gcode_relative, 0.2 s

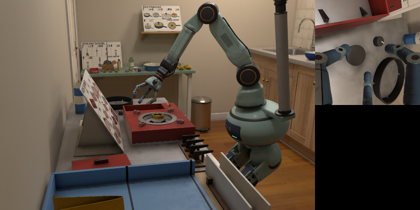R 493 -197 70, 68 12 -72, 51 -79 35, 77, tips 0 -46 147, 41 24 147, -41 24 147. Base. Camera 917 1371 535, -30 -91 -29, -95 31 0

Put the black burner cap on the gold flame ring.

G91 G1 X6.6 Y1.6 Z-15.2 A0.0 B0.0 C0.0 S77.9
